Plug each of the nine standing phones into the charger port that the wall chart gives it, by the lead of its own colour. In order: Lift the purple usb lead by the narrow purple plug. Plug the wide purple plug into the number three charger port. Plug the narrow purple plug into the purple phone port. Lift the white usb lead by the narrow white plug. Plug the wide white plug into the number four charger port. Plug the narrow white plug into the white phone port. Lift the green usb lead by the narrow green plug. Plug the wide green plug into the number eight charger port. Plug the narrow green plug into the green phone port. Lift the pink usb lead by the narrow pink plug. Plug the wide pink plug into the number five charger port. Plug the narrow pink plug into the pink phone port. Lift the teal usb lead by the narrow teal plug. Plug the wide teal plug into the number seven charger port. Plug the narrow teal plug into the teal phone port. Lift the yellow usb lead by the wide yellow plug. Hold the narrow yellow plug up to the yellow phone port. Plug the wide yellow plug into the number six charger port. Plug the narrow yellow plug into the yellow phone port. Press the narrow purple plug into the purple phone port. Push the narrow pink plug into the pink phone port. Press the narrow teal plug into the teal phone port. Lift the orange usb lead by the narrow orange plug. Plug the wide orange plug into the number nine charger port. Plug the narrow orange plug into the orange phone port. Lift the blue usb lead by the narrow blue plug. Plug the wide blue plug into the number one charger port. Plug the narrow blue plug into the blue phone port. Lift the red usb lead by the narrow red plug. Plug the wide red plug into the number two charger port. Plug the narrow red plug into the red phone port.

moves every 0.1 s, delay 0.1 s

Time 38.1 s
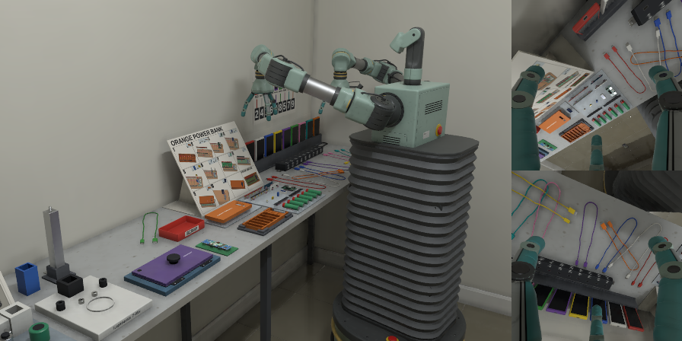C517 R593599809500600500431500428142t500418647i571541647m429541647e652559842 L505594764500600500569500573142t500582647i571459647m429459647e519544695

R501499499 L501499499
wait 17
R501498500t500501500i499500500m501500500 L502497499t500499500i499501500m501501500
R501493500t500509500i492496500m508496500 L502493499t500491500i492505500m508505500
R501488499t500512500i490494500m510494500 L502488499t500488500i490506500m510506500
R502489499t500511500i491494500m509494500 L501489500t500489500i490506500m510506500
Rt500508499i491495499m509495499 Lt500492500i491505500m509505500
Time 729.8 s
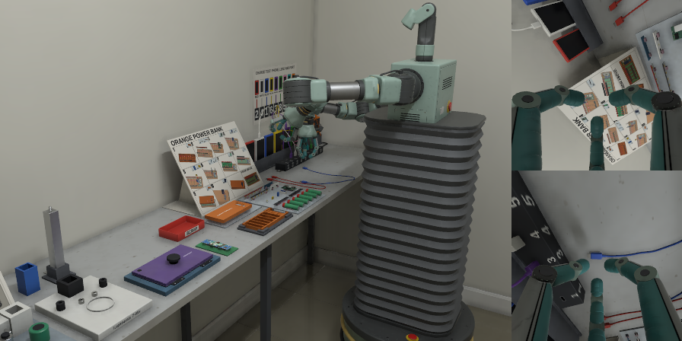C517 R558651813499600500513500401025t500480646i517510647m482511647e627601826 L519609744439568541557573462035t500526632i522487633m477487632e532555655

hold
R502499500
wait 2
Rt500497501i503501501m498501501
Rt500482506i515508505m485508505
Rt500462506i535520505m466519505
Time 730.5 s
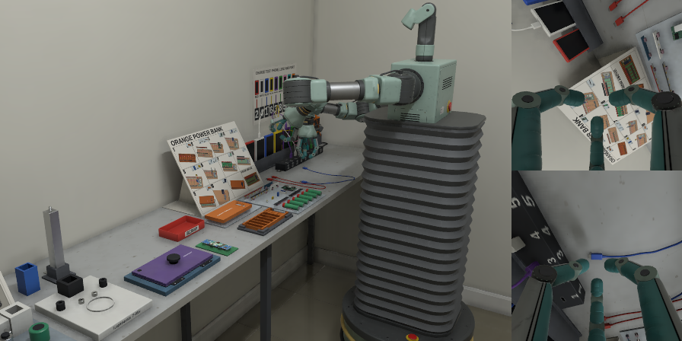C517 R558652813499600500513500401032t500476648i521512648m479512648e627601826 L519609744439568541557573462035t500526632i522487633m477487632e532555655

Rt500450501i546527500m454527500
Rt500457495i541524495m459523495
Rt500471494
hold
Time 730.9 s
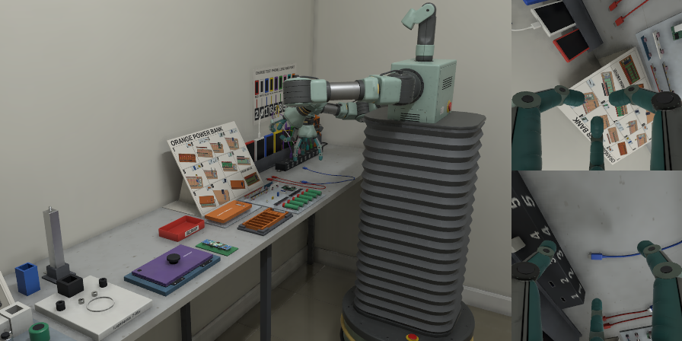C517 R558652813499600500513500401139t500423648i567539648m433538648e627601826 L519609744439568541557573462035t500526632i522487633m477487632e532555655

Rt500494498
hold
Rt500501500
R501504500501500503500t500510500i493496500m508496500
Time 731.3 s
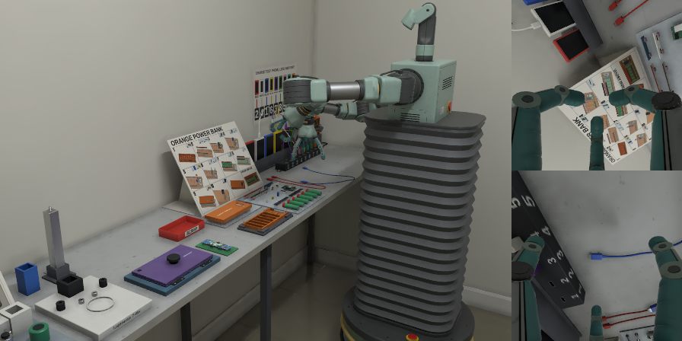C517 R558652814499600500513500401142t500417646i571541647m429540646e627601826 L519609744439568541557573462035t500526632i522487633m477487632e532555655

R502513500503500508500t500513500i490494500m511494500
R503516500504500510500t500512500i490494500m510494500
R503511500t500508500i491495500m510495500
R502503500t500506500i490494500m510494500
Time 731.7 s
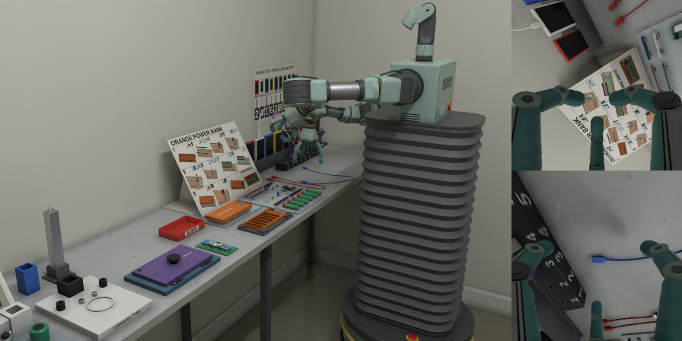C517 R558656814491600503512505401121t500431647i560535647m441534647e632606825 L519609744439568541557573462035t500526632i522487633m477487632e532555655

Rt500505500i490494500m510494500
Rt500505500i491494500m510494500
Rt500507500i490494500m510494500
Rt500508500i490494500m510494500
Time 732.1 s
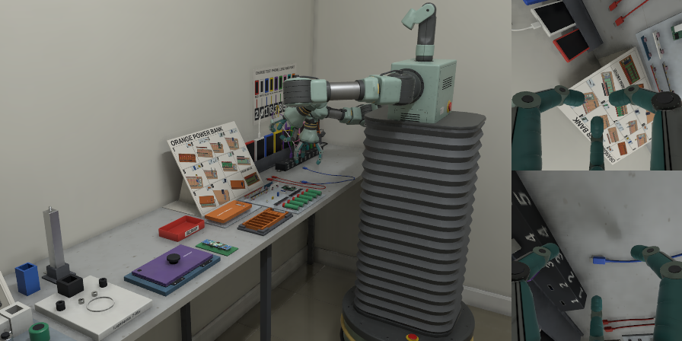C517 R558656814490599504512505401098t500438647i548528647m453527647e632607825 L519609744439568541557573462035t500526632i522487633m477487632e532555655

Rt500508500i490495500m510494498
Rt500508500i490494496m510494494
Rt500508500i490494492m511494490
Rt500509500i490494489m511494488
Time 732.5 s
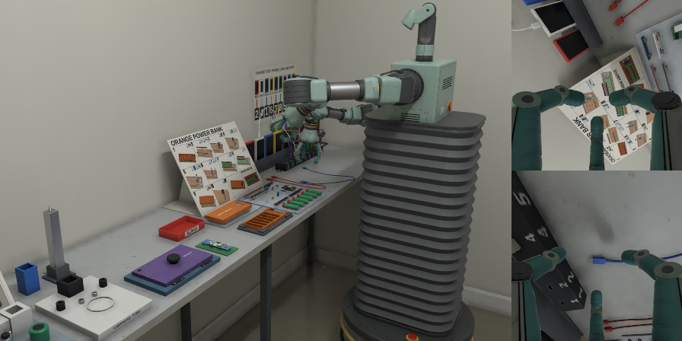C517 R558656814490599504512505401072t500448647i536520644m466519642e632607825 L519609744439568541557573462035t500526632i522487633m477487632e532555655

R501498499t500510496i490494489m510495491
Rt500512492i490495493m509495495
Rt500512488i491495496m509495498
Rt500512489i492496499m505497500
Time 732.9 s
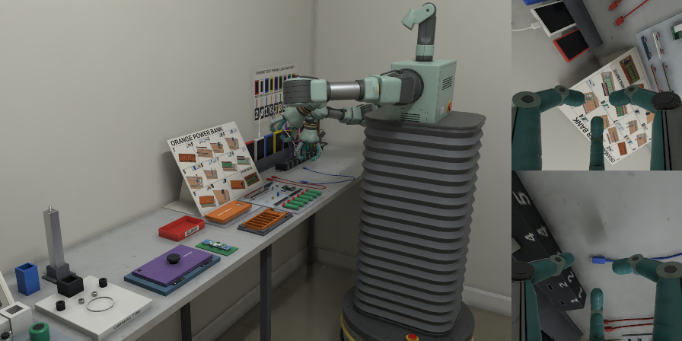C517 R558656813490599504512505401045t500463640i524514633m477513633e632607825 L519609744439568541557573462035t500526632i522487633m477487632e532555655

Rt500510493m504498500
Rt500508497i497498500m502499500
Rt500506499
Rt500505500
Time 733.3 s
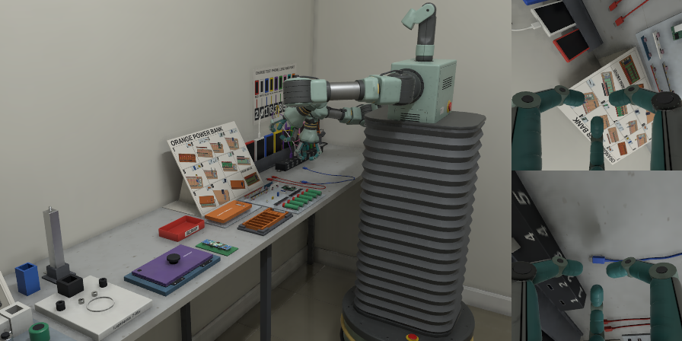C517 R558656813490599504512505401031t500474633i519511633m481511633e632607825 L519609744439568541557573462035t500526632i522487633m477487632e532555655

Rt500505500
Rt500504499i498499499m502499499
Rt500505498i495497497m505497497
Rt500501500i500500499m499500500
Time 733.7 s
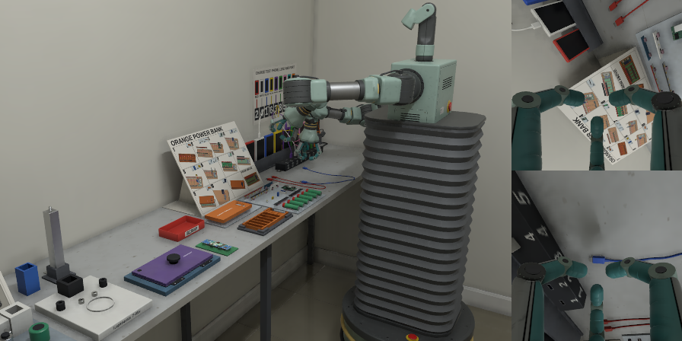C517 R558656813490599504512505401025t500479632i517510632m483510632e632607825 L519609744439568541557573462035t500526632i522487633m477487632e532555655

Ri501501501m499501501
hold
R502501500
R501511501498501496500
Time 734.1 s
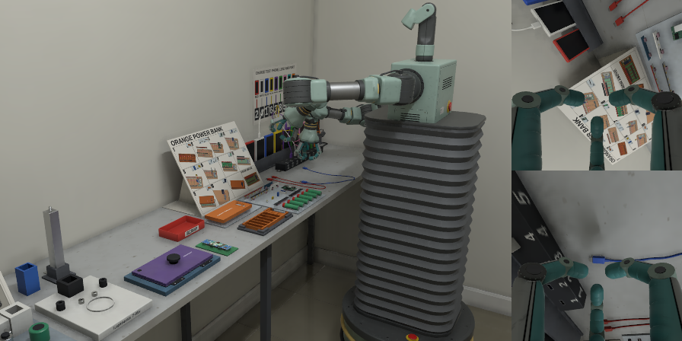C517 R558656813490599504512505401026t500479633i518511633m482511633e632607825 L519609744439568541557573462035t500526632i522487633m477487632e532555655

R500522501497501492500
R500526500497501492500
R501524500498500494500
R502519500499500497500
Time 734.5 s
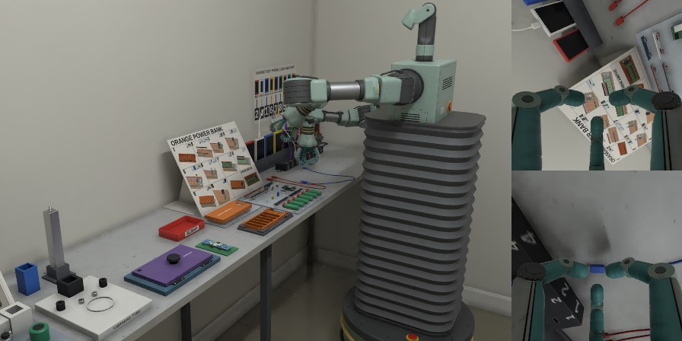C517 R558665814499600500512500401026t500479633i518511633m482511633e629608821 L519609744439568541557573462035t500526632i522487633m477487632e532555655

R502514500
L502498500
R501502500
R501500500
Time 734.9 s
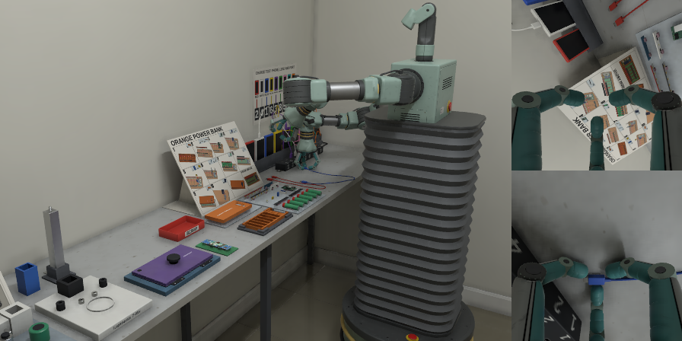C517 R558668813500600500512500401026t500479633i518511633m482511633e628609820 L519609744439568541557573462035t500526632i522487633m477487632e532555655

Rt500504500i496498500m503498500
Rt500505500i496497500m504497500
hold
Rt500504500i496497500m504497500
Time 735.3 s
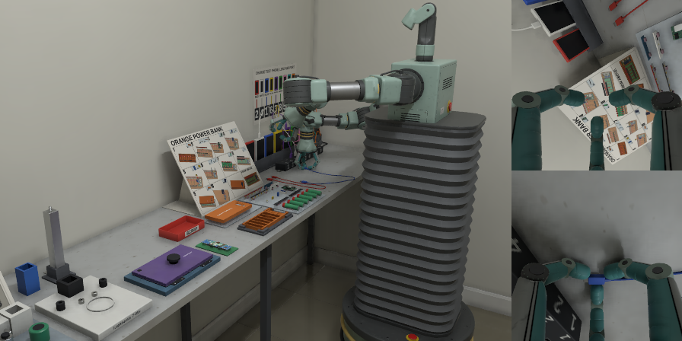C517 R558669813500600500512500401018t500483632i515509632m485509632e628609820 L519609743439568541557573462035t500526632i522487633m477487632e532555655

Rt500499500i496498500m499500500
Rt500500499i498499499m502499499
R502500501t500504497i493497495m507496495
Rt500508495i490494492m513493492
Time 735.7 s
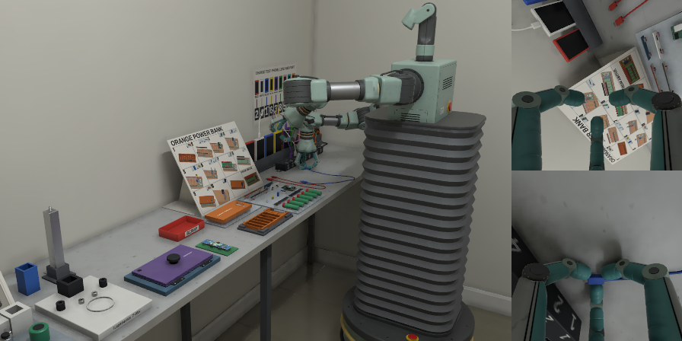C517 R558669813500600500512500401016t500483632i513507632m485508632e628609820 L519609743439568541557573462035t500526632i522487633m477487632e532555655

Rt500509495i488494492m513493491
hold
hold
R502495500
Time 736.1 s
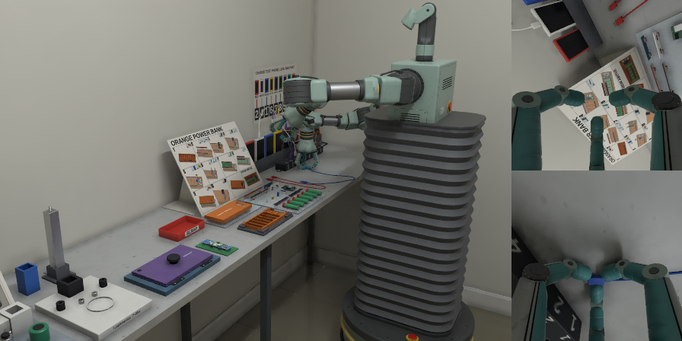C517 R558669813500600500512500401015t500484632i513507632m486508632e628609820 L519609743439568541557573462035t500526632i522487633m477487632e532555655

R502489500i489493491
R501478499501500502500
R500467496502500503500 L502498501
R499455491504498507500 L503498501
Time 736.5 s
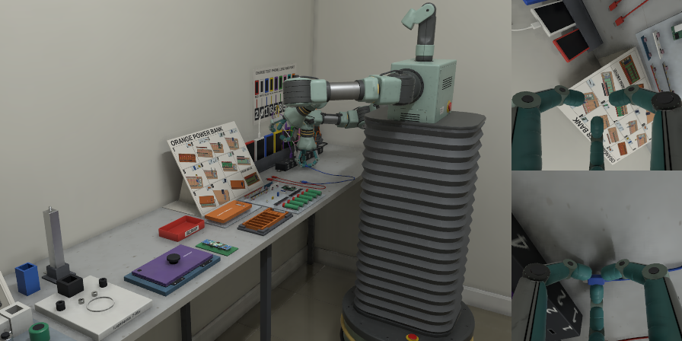C517 R558663813498600501512501401015t500484632i513507632m486508632e629607822 L519609744439568541557573462035t500526632i522487633m477487632e532555655

R499447486507497510500 L504498502
R498439482510496514500e501485513 L504499502
R498435478512496517500 L504499502
R497431475514495519500 L505499502
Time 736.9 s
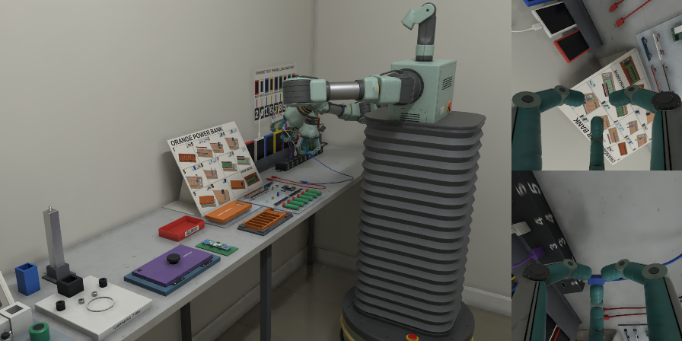C517 R556643808483598512514514402015t500484632i513507632m486508632e630602827 L520609744439568541557573462035t500526632i522487633m477487632e531555656

R496429472516495521500 L505498503
R495428470517494523500e482472502 L506498504
R495429469519494524500e477470497 L506498504
R495429468519494524500e472455497 L506499504
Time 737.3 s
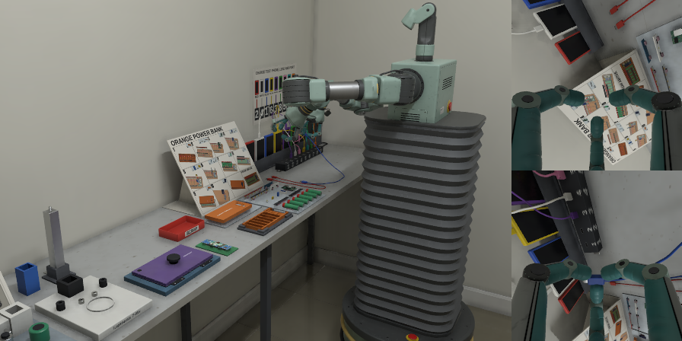C517 R553618798456585529514538409015t500484632i513507632m486508632e624591829 L521609745439568541557573462035t500526632i522487633m477487632e531555658

R495429467520495524500e467434497 L506499504
R494429466521496524500e464413492 L507499504
R494431465522496524500 L507498505
R494433463523496525500e466384463 L507498505
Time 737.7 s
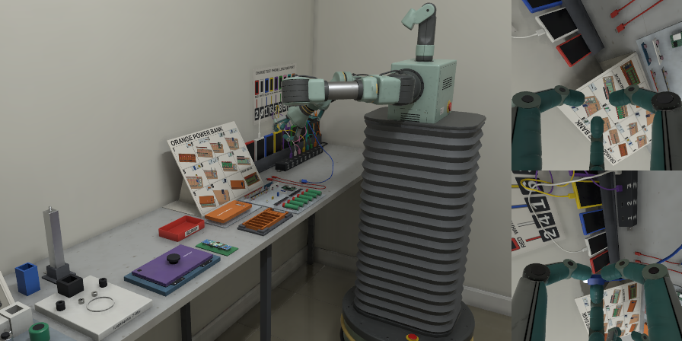C517 R549593787433559545504563423015t500484632i513507632m486508632e612564826 L523609747439568541557573462035t500526632i522487633m477487632e531555660

R494435462524497525500e471373441 L507499505
R493433463525498526500e480368419 L508499505
R493432464525499525500t500509494m511493492e491394411 L509498505
R493430467523499523500e501425422 L512498507e498496516
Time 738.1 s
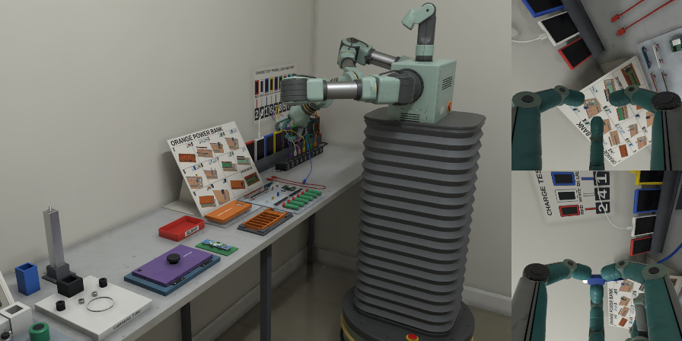C517 R546569774418520554484582445015t500484632i513507632m486508632e603521801 L525609748439568541557573462035t500526632i522487633m477487632e530555663

R494430472519500520500 L514498510
R497432482513500514500e516457465 L517498515
R499436491507500508500e519467490 L519498517
R501442498e519478511 L520499517
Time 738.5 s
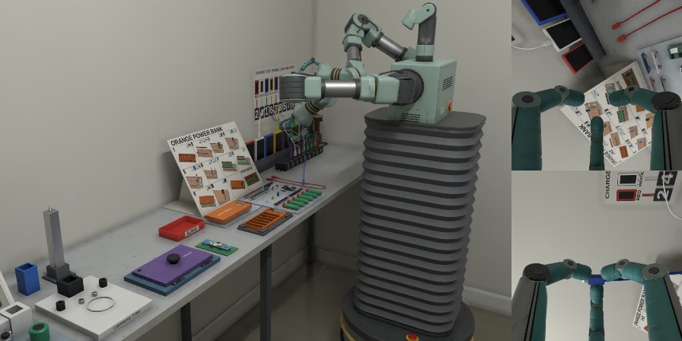C517 R543545766417494555468586461015t500484632i513507632m486508632e608503785 L530609752439568541557573462035t500526632i522487633m477487632e529553672

R501447502501500501500e516488522 L520499516
R501451504e513494526 L521499515
R500452506e512497526 L522498516
R500453509e512499527 L523498517
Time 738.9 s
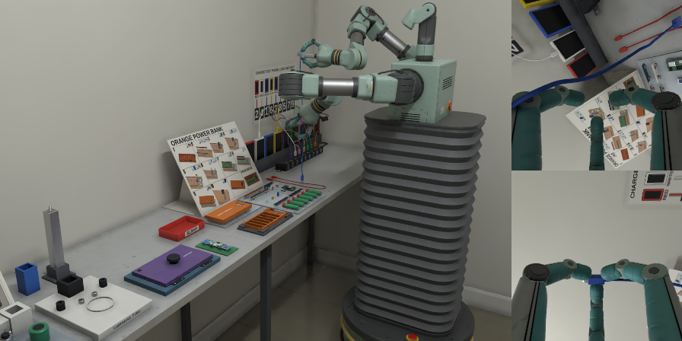C517 R543527767417494555468586461015t500484632i513507632m486508632e614498792 L537609758439568541557573462035t500526632i522487633m477487632e529552682

R501454511e512500527 L524498519
R501455514e512502527 L525498520
R501455517e511502526 L526498520
R501457520 L526499520
